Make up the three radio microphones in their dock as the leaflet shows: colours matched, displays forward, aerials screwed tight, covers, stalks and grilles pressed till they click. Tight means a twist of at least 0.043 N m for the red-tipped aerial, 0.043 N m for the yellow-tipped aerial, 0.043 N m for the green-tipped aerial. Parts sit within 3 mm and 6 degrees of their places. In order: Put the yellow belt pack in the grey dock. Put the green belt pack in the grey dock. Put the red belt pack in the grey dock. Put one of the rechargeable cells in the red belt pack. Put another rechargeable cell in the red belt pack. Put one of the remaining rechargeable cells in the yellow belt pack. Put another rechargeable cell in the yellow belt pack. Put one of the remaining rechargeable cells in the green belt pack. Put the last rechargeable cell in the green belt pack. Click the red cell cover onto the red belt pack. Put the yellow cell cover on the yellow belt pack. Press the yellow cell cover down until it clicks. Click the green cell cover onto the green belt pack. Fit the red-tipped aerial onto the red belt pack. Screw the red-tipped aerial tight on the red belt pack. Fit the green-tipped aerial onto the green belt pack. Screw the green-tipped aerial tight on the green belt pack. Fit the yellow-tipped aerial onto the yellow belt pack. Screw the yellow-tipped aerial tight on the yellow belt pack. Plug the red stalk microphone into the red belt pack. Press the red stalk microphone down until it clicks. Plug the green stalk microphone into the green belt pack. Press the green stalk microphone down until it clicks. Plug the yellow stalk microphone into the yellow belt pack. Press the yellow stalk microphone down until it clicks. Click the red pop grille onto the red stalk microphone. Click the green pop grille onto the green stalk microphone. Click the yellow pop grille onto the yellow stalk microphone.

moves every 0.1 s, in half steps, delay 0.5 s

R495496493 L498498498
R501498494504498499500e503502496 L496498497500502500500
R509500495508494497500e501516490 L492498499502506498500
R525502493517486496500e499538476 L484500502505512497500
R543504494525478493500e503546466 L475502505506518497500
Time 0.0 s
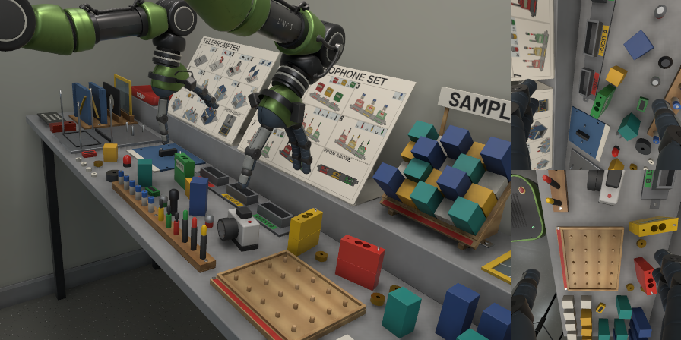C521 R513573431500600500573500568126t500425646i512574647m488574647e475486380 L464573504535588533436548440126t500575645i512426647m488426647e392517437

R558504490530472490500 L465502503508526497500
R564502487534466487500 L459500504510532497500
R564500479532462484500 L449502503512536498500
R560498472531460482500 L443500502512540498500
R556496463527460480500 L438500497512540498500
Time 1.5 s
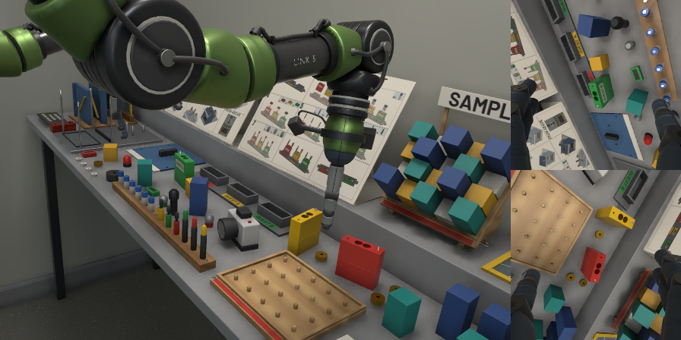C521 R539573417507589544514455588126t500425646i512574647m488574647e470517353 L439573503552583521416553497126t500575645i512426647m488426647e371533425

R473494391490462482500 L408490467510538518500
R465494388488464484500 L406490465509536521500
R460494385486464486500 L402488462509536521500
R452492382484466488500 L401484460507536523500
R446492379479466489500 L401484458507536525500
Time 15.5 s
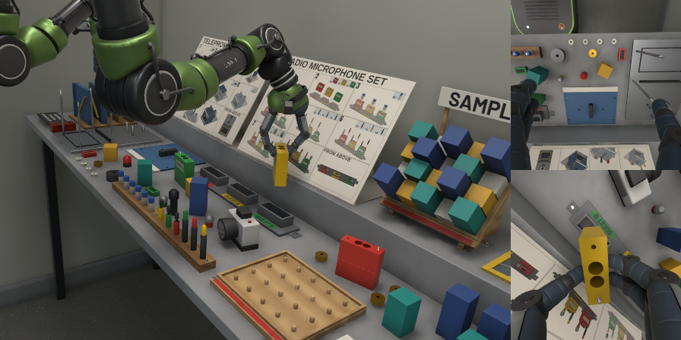C521 R516582494497600499401497485020t500481645i512519646m488518646e455538420 L397558559500600500448500585126t500575645i512426647m488426647e370541476

R481564518
R493540505
R498520500502498500500
hold
hold
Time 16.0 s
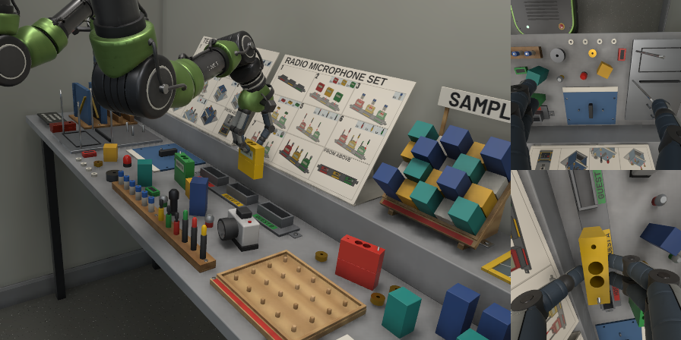C521 R501590512498600497418497442020t500481645i512519646m488518646e453537424 L397559559500600500448500585126t500575645i512426647m488426647e370541476

hold
hold
hold
hold
R501498496
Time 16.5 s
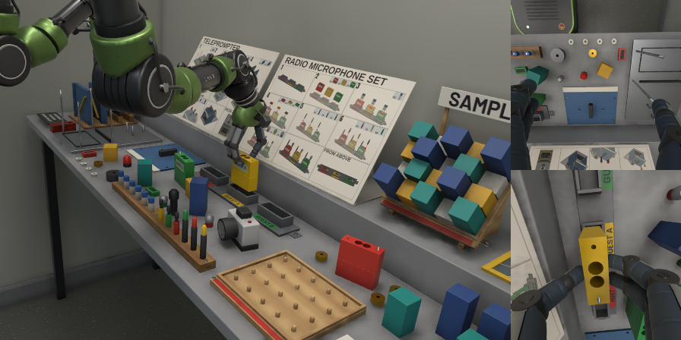C521 R499597514498600498421497439020t500481645i512519646m488518646e453537424 L397558559500600500448500585126t500575645i512426647m488426647e370541476

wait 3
R497500495
R493502495
R493504495
R496504497
R498502498
hold
hold
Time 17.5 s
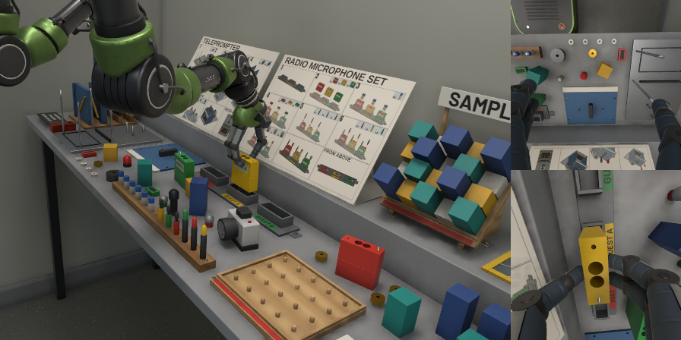C521 R499597513498600498421497439020t500481645i512519646m488518646e453537424 L397559559500600500448500585126t500575645i512426647m488426647e370541476

Rt500518493i500484494m500484494
R498500498
R498502498
R498504498
R500504498
R500504498
R500506498
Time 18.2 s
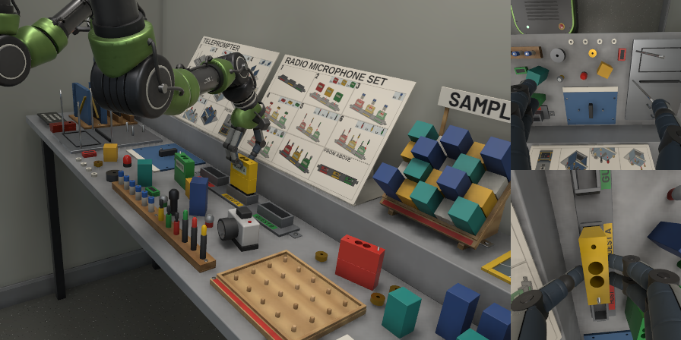C521 R499598513498600498421497439020t500481645i512519646m488518646e453537424 L397559559500600500448500585126t500575645i512426647m488426647e370541476

hold
R500506498
R498508498
R498510498
R498512498
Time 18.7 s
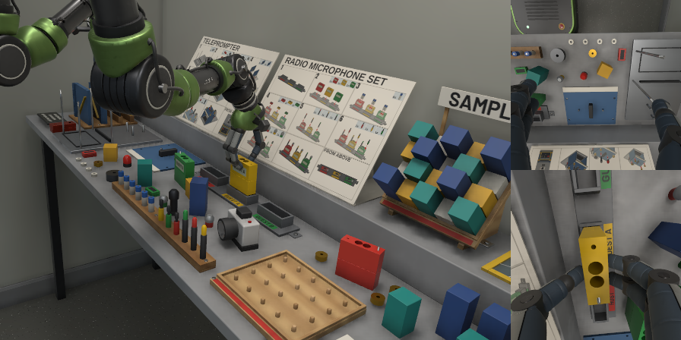C521 R499599513498600498421497439020t500481645i512519646m488518646e453537424 L397559559500600500448500585126t500575645i512426647m488426647e370541476

R500512498
R500512498
R500512498
R498512498
R498512498
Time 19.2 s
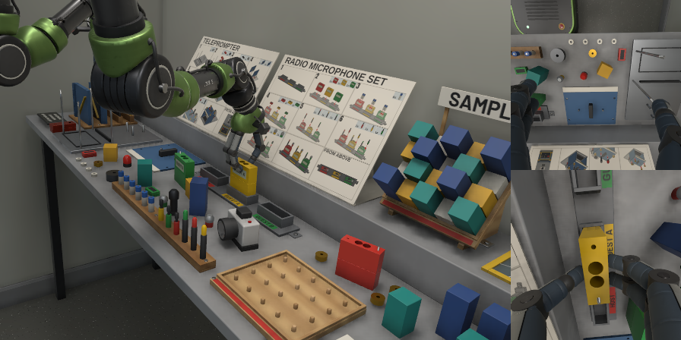C521 R499602513498600498421497439020t500481645i512519646m488518646e453537424 L397559559500600500448500585126t500575645i512426647m488426647e370541476

R498508498
hold
hold
hold
R500500498t500513495i500488496m500488495
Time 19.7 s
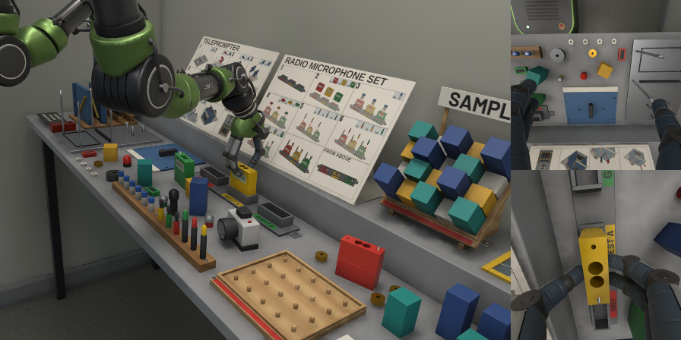C521 R499605513498600498421497439020t500481645i512519646m488518646e453537424 L397559559500600500448500585126t500575645i512426647m488426647e370541476

Rt500505499i500496499m500496499
Rt500499500i500501500m500501500
Rt500498500i500502500m500502500
R499500496t500497500i500503500m500503500
Ri500503500m500503500
Rt500498500
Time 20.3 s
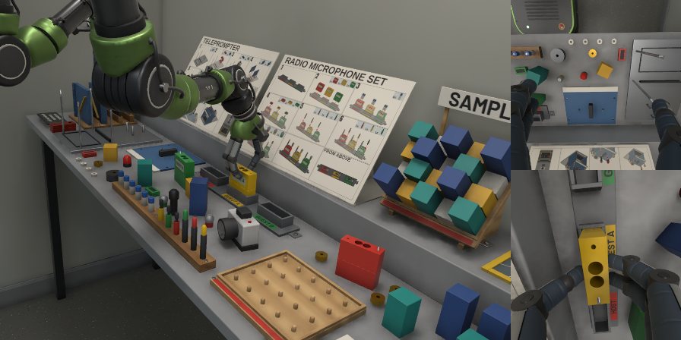C521 R499606513498600498421497439021t500481645i512519646m488518646e453537425 L397558559500600500448500585126t500575645i512426647m488426647e370541476

hold
R498496498i500501500m500501500
R498482498t500499500i500501500m500501500
R496466499t500499500i500501500m500501500
R487442504t500499500m500501500
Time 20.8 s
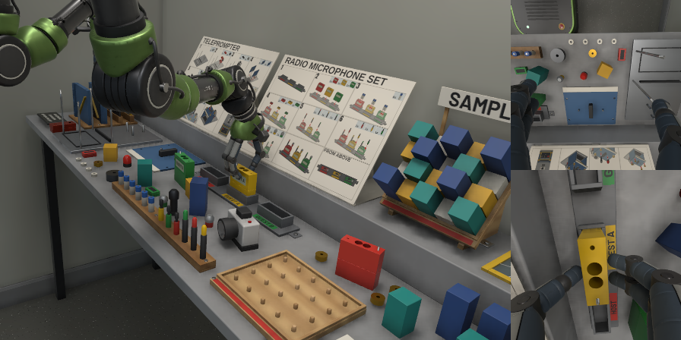C521 R499606513498600498421497439029t500477645i512523646m488523646e453537424 L397559559500600500448500585126t500575645i512426647m488426647e370541476

R472428512500502500500t500499500i500501500
R442438526500506500500
R414462538500508500500
R394482548500510500500
R386494553500510500500
R383498554500510502500
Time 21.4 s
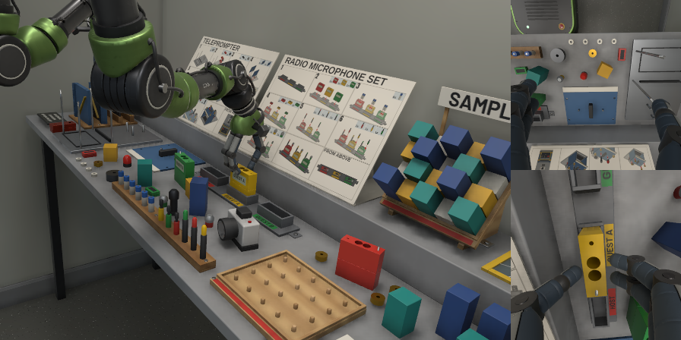C521 R498600514498600498421497439032t500475645i512524646m488524646e452537424 L397559559500600500448500585126t500575645i512426647m488426647e370541476

R386500553500510502500
R392506549500510502500
R403514545502508500500
R429524530502506500500
R457530518
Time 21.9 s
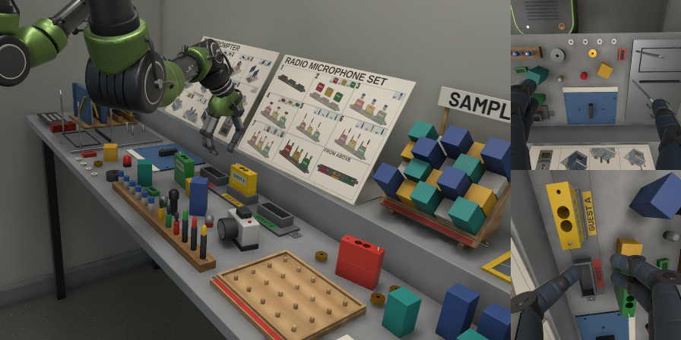C521 R479593522498600498417497444033t500475645i512524646m488524646e448536430 L397559559500600500448500585126t500575645i512426647m488426647e370541476

R481526505
hold
hold
hold
hold
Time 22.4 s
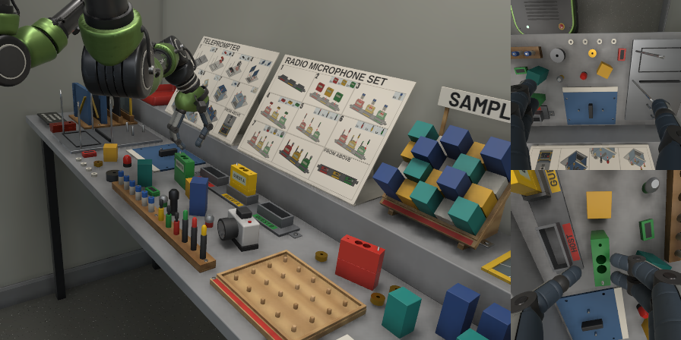C521 R460596532498600498414497449033t500475645i512524646m488524646e443533438 L397559560500600500448500585126t500575645i512426647m488426647e370541476

R498516498t500499500m500501500
R500532498
R500544498
R501544496
R501532496500500500500
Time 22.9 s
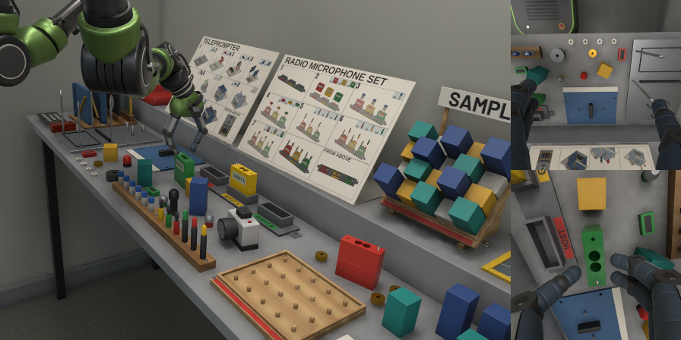C521 R458599532497600499414497449033t500475645i512524646m488524646e443532438 L397559559500600500448500585126t500575645i512426647m488426647e370541476

hold
hold
hold
hold
Rt500504500i500495500m500495500
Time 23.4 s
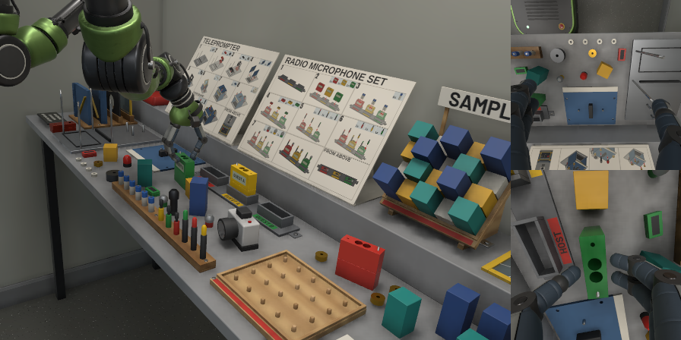C521 R458607532497600499414497449034t500474645i512524646m488525647e443532440 L397559560500600500448500585126t500575645i512426647m488426647e370541476

hold
Rt500504500m500495500
Rt500504500i500495500m500495500
Rt500504500i500495500m500495500
Rt500499500i500499500m500499500
Rt500507497i500495498m500495498
Rt500515494i500490496m500489496
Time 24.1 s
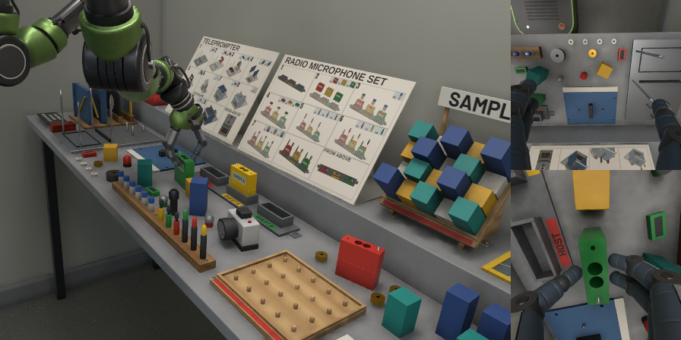C521 R458607532497600499414497449027t500477645i512521646m488521647e443532440 L397559559500600500448500585126t500575645i512426647m488426647e370541476

Rt500521491i500485494m500485494
Rt500519492
Rt500518493m500485494
R498498498i500485494
hold
hold
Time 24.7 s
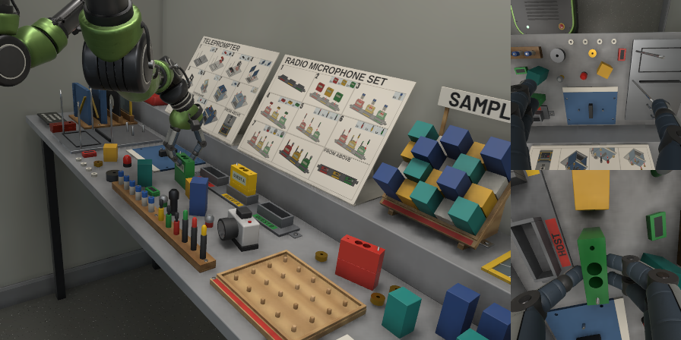C521 R458607532497600498414497449021t500480644i512518646m488518646e443532440 L397559559500600500448500585126t500575645i512426647m488426647e370541476

R500480498
R500458498
R500424498
R503398494
R514380484
R532380470500498500500
R559400452
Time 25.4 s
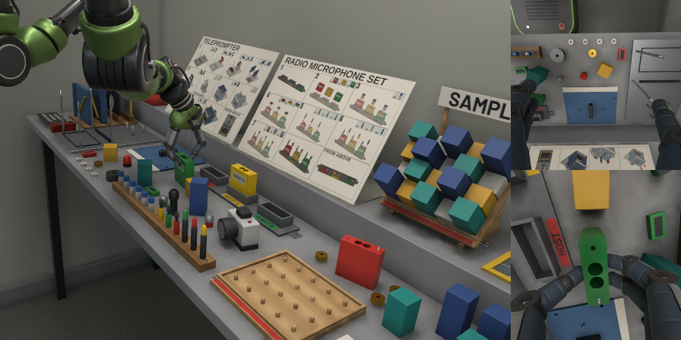C521 R458607532497600498414497449020t500481644i512518646m488518646e443532440 L397559559500600500448500585126t500575645i512426647m488426647e370541476

R582426435498496500500
R598456421498494500500
R607478414
R611492413500494500500
R611496413500494500500
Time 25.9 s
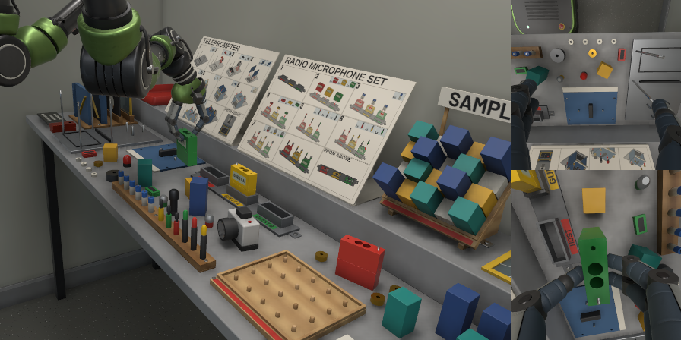C521 R462585530497600499414497449020t500481644i512518646m488518646e444534434 L397559559500600500448500585126t500575645i512426647m488426647e370541476

R611498413500492500500
R611498413
R612500411500494498500
R611502413500494498500
R607518414
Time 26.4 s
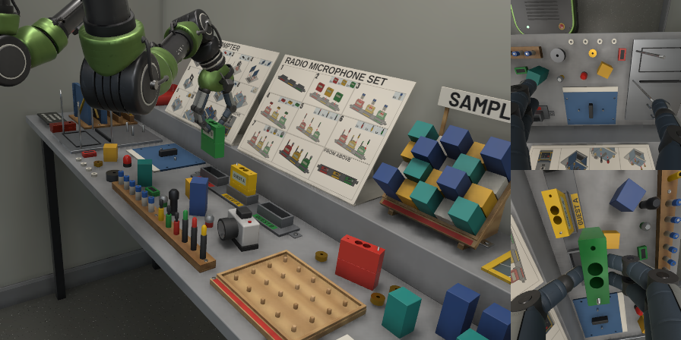C521 R482578515497600499416497445020t500481644i512518646m488518646e449538422 L397559559500600500448500585126t500575645i512426647m488426647e370541476

R600538421500496498500
R580568435
R555590453
R530588472500498498500
R514572486
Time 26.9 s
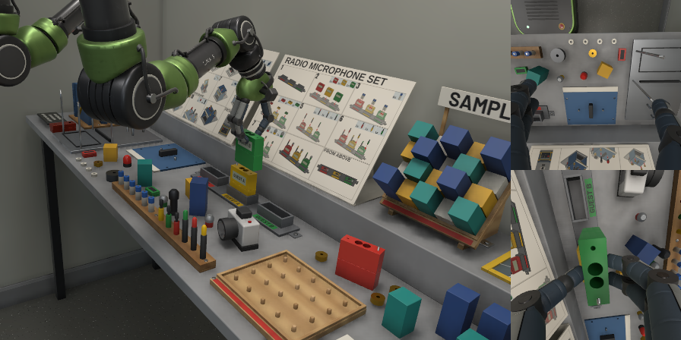C521 R506578497497600499419497442020t500481644i512518646m488518646e452540414 L397558559500600500448500585126t500575645i512426647m488426647e370541476

R503542494500498500500
R500520498
hold
R498500498
R498498498500500498500
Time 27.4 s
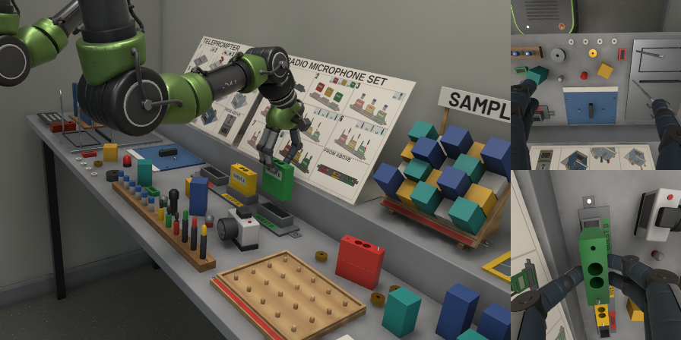C521 R520593487497600498420497440020t500481644i512518646m488518646e452540410 L397558559500600500448500585126t500575645i512426647m488426647e370541476

hold
hold
hold
R498500498498500502500
R496502497497500504500t500517494i500484494m500484494
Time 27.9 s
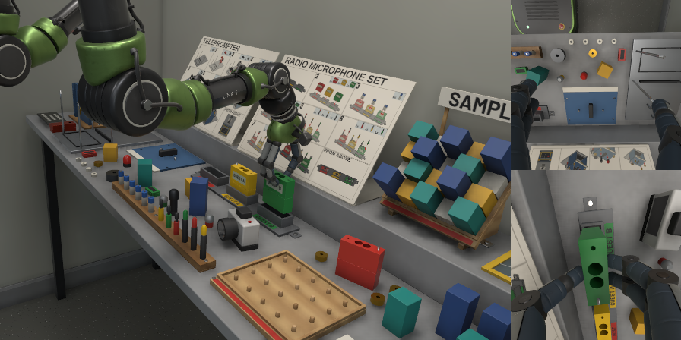C521 R520597486497600498420497440020t500481644i512518646m488518646e452540410 L397558559500600500448500585126t500575645i512426647m488426647e370541476

R498504498497500504500
R498504498
hold
R498500500
hold
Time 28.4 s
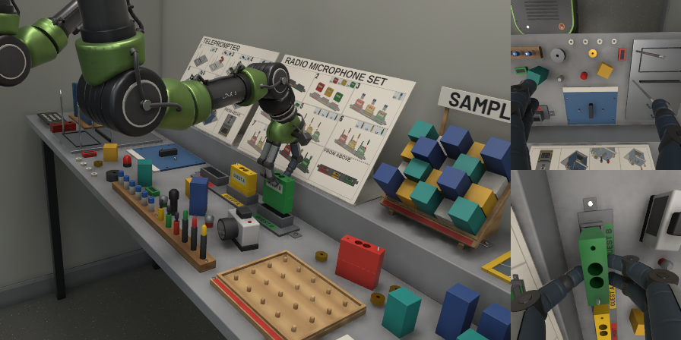C521 R520597486497600498420496440020t500481644i512518646m488518646e452540410 L397558559500600500448500585126t500575645i512426647m488426647e370541476

hold
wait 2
R500500498
R500502498
R500504498
R498504498
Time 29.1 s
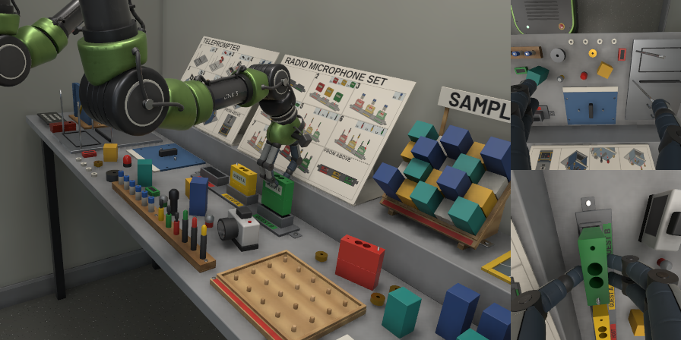C521 R520598487496600497420495440021t500480644i512518646m488518646e453540411 L397558559500600500448500585126t500575645i512426647m488426647e370541476

R498504498
R498506498
R498506498
R498506498
R498508498
R498510498
R498512498
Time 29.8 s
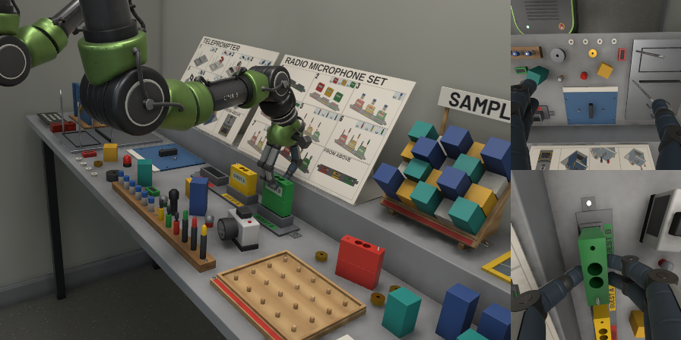C521 R520600486496600497420495440021t500480644i512518646m488518646e453540411 L397558559500600500448500585126t500575645i512426647m488426647e370541476

R500512500
R500512500
R500512500
R498512498
R498512498
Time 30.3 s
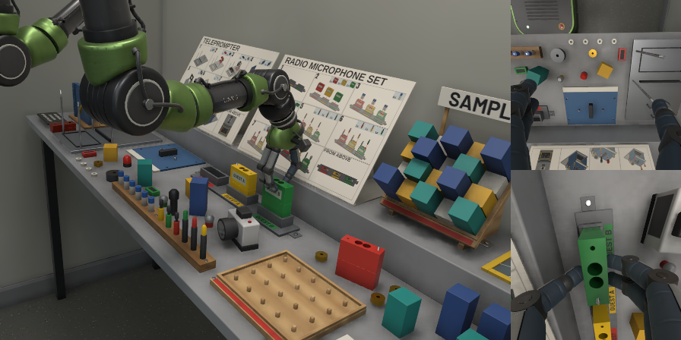C521 R520602486496600497420495440021t500480644i512518646m488518646e453540411 L397558559500600500448500585126t500575645i512426647m488426647e370541476

hold
R498504498
hold
hold
hold
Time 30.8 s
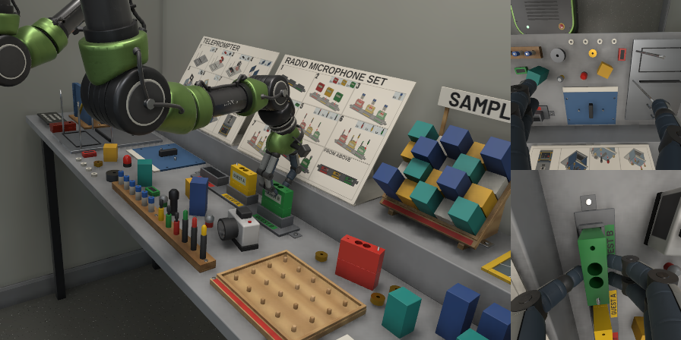C521 R520605487496600497420495440021t500480644i512518646m488518646e453540411 L397558559500600500448500585126t500575645i512426647m488426647e370541476

R498500498t500509497i500492497m500492497
Rt500501500i500499500m500499500
Rt500499500i500501500m500501500
Rt500497500i500503500m500503500
Rt500497500i500503500m500503500
hold
Ri500503500m500503500
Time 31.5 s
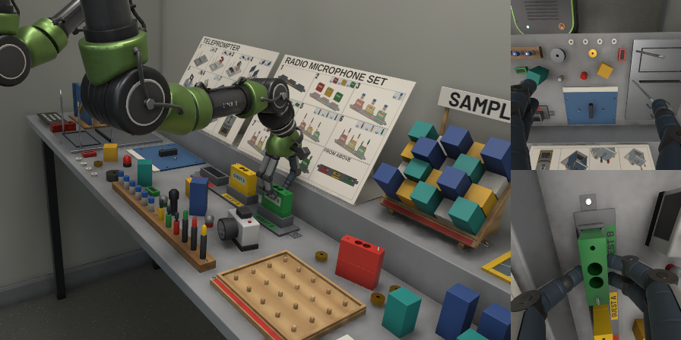C521 R520605486496600497420495440021t500480644i512518646m488518646e453540411 L397558559500600500448500585126t500575645i512426647m488426647e370541476

hold
R500488498t500499501i500502500m500502500
R500472498
R500456498i500501500m500501500
R498446498t500499500
R498452500
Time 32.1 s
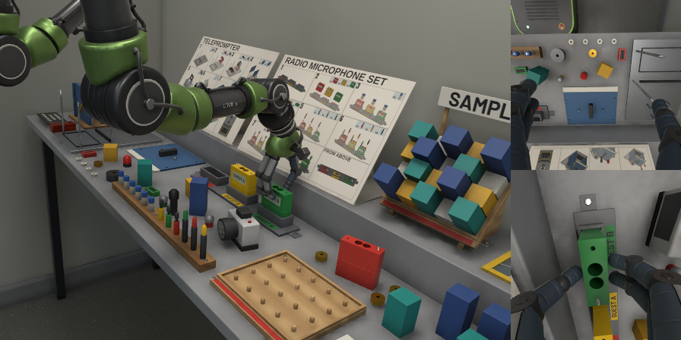C521 R520606486496600497420495440030t500476645i512523646m488523647e453540411 L397558559500600500448500585126t500575645i512426647m488426647e370541476

hold
R498486500
hold
hold
hold
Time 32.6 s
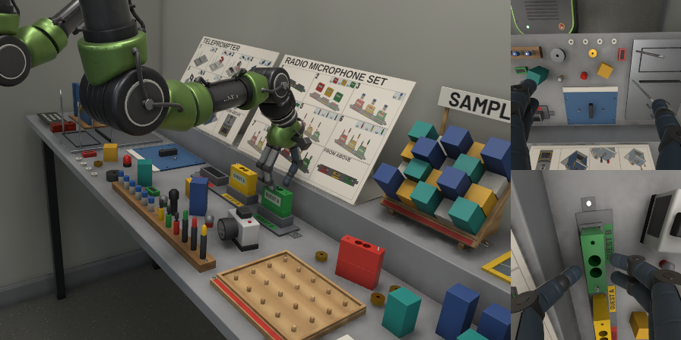C521 R520598486496600497420495440033t500475646i512524647m488524647e453540411 L397558559500600500448500585126t500575645i512426647m488426647e370541476

R510498483500510500500t500492500i500508500m500509500
R523498463500524500500t500483500i500517500m500517500
R544498433500542500500t500477500i500524500m500524500
R559498411500558498500t500479500i500522500m500521500
R572500393500570498500
R577500384500576498500
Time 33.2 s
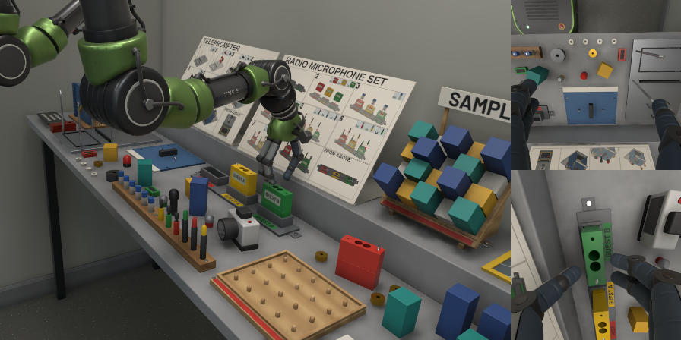C521 R520596486496600497420495440036t500473646i512526647m488526647e453540411 L397558559500600500448500585126t500575645i512426647m488426647e370541476

R582498380500580498500
R582498378498580498500
R582498378498582498500
R582500378498580498500
R581500382498580498500
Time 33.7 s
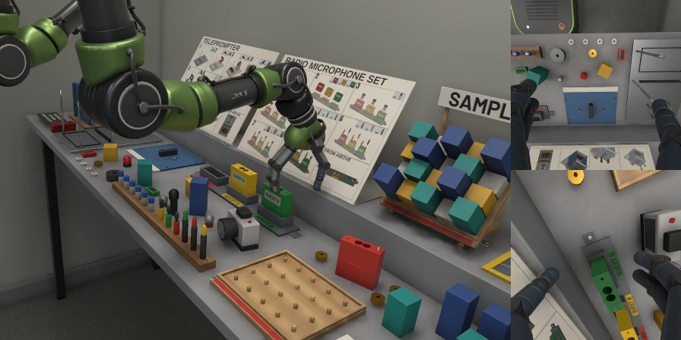C521 R532596469495600499403495476088t500447646i512552647m488552647e453540408 L397558559500600500448500585126t500575645i512426647m488426647e370541476

R576504388498574498500
R561510410496560497500
R541516435496542499500
R523514463498524500500
hold
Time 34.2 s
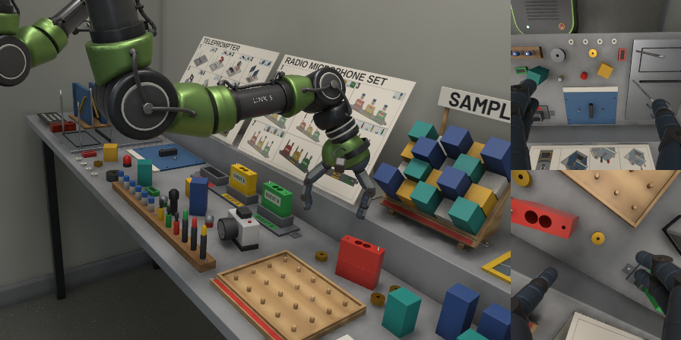C521 R550596445496600502406496533089t500446646i512553647m488552647e459539408 L397558559500600500448500585126t500575645i512426647m488426647e370541476

hold
hold
hold
hold
hold
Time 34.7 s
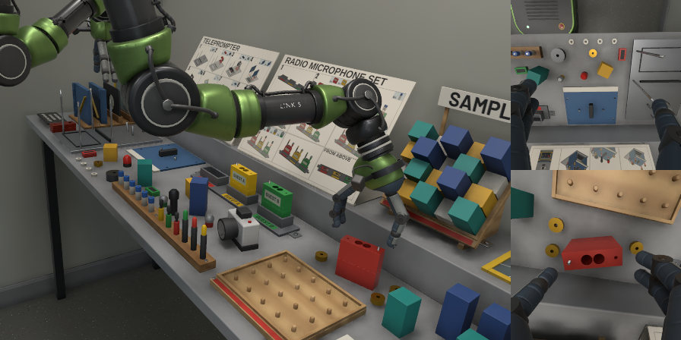C521 R559599432497600502419496559089t500446646i512553647m488552647e466538408 L397558559500600500448500585126t500575645i512426647m488426647e370541476

hold
R496498501
hold
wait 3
R499516496
R497532494
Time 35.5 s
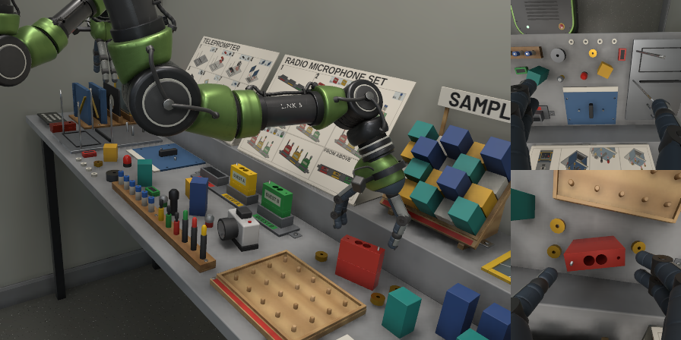C521 R559599432497600502420496559089t500446646i512553647m488552647e466538408 L397558559500600500448500585126t500575645i512426647m488426647e370541476

R497544494
R497546495
R498532498
hold
hold
hold
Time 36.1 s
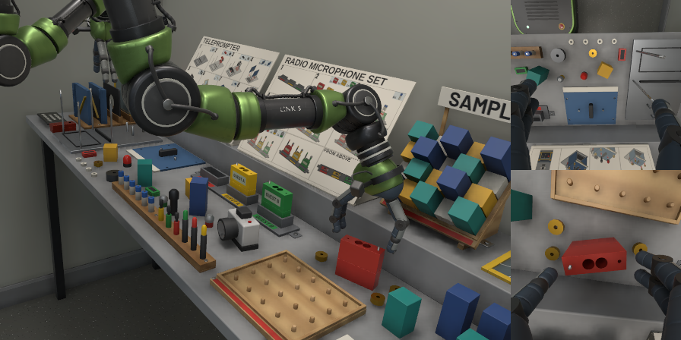C521 R558603432497600502420496559089t500446646i512553647m488552647e466538408 L397558559500600500448500585126t500575645i512426647m488426647e370541476

hold
R498500500t500504500i500495500m500496500
hold
Rt500504500m500496500
Rt500504500i500495500m500495500
Rt500504500i500495500
Rt500504500i500495500m500495500
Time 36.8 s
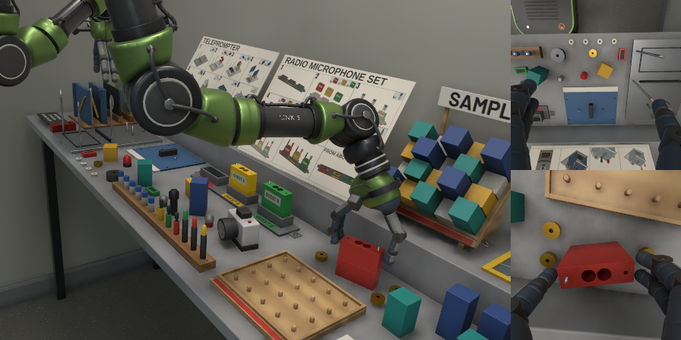C521 R558607431497600502420496559089t500446646i512553647m488552647e467538408 L397558559500600500448500585126t500575645i512426647m488426647e370541476

Ri500498500m500498500
Rt500512500i500492500m500492500
Rt500520498i500486499m500486499
Rt500522497i500483499m500483499
Rt500522497i500481498m500481498
Rt500522497
Ri500480498
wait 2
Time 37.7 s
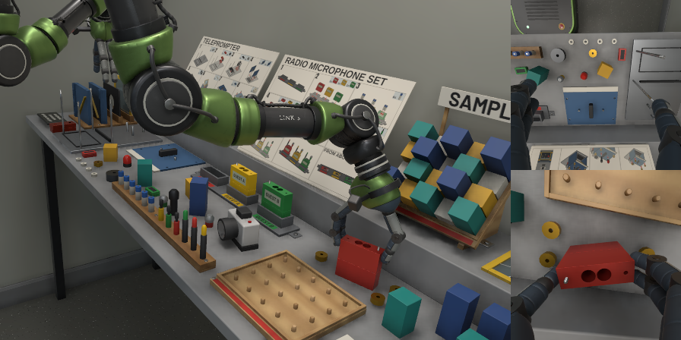C521 R558608432497600502420496559074t500455645i512546647m488546647e467538408 L397558559500600500448500585126t500575645i512426647m488426647e370541476

R498480498
R498458500
R498422500
R494394501500502500500
R477378505500512500500
R454378510500526500500
R421400519500546500500
R395428530500562498500
R382458548507574491500
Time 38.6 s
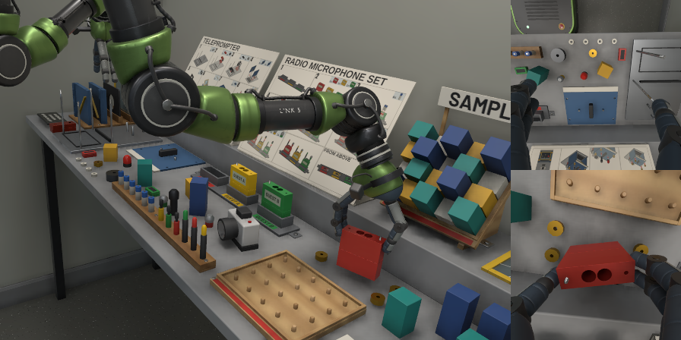C521 R558600432497600502420497560074t500455645i512546647m488546647e466538408 L397558559500600500448500585126t500575645i512426647m488426647e370541476

R384478564515578482500
R405490588529574470500
R424494606543568464500
R439494621555564465500
R440494625564562475500
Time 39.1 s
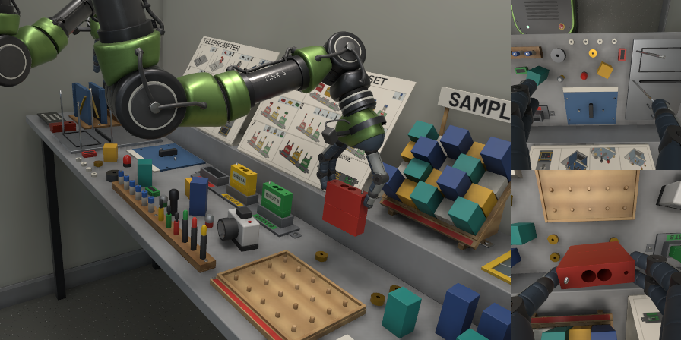C521 R543579436501600504442497582074t500455645i512546647m488546647e459540407 L397558559500600500448500585126t500575645i512426647m488426647e370541476

R439496621568562489500
R440496613568562502500
R440496599563560513500
R443496587556556520500
R443496573547552525500
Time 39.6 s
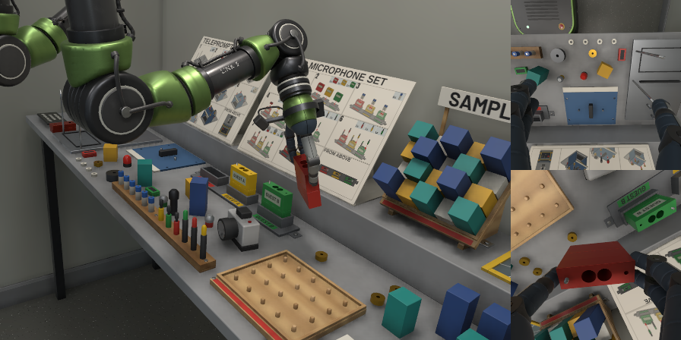C521 R529577456527594523481481596074t500455645i512546647m488546647e449541404 L397558559500600500448500585126t500575645i512426647m488426647e370541476

R447498563540550528500
R446498553534548531500
R445500547530546532500
R442500542525546536500
R438502540523546540500
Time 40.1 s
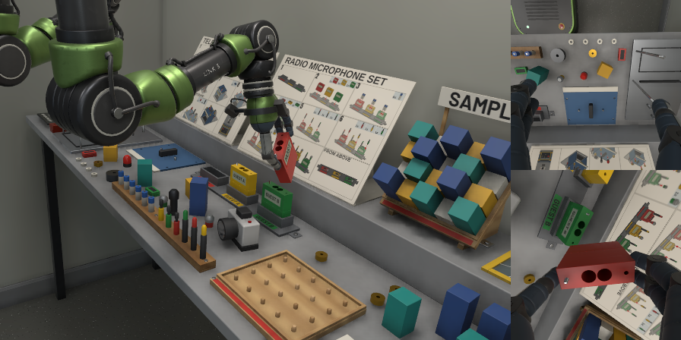C521 R516576479540578548525441576074t500455645i512546647m488546647e445541401 L397558559500600500448500585126t500575645i512426647m488426647e370541476

R430502537518550545500
R422502536513552550500
R410502534506556557500
R401502530497560562500
R393502527485564565500
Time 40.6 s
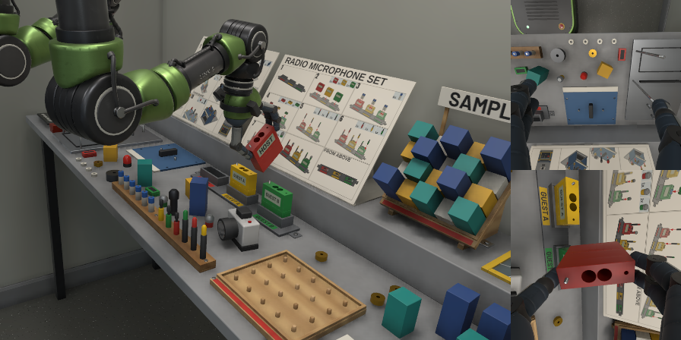C521 R504576490539577550561438549074t500455645i512546647m488546647e445541402 L397558559500600500448500585126t500575645i512426647m488426647e370541476

R395504528473566565500
R412504536460568557500
R436504550451568548500
R467502578457572534500
R493500606467574522500
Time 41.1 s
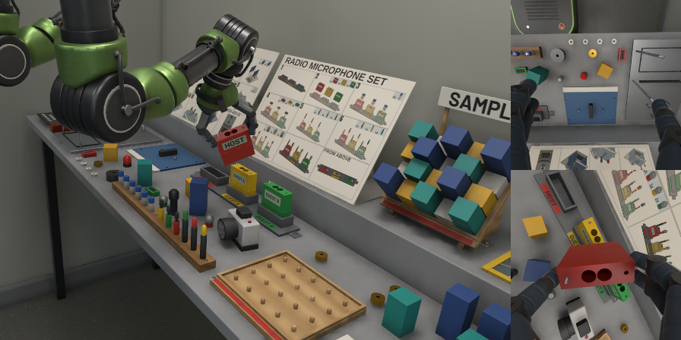C521 R486577496525589538594468514074t500455645i512546647m488546647e446541405 L397558559500600500448500585126t500575645i512426647m488426647e370541476

R508498626482576512500
R515500635493574505500
R518514634500572502500
R519534626502568500500
R516566601502554498500
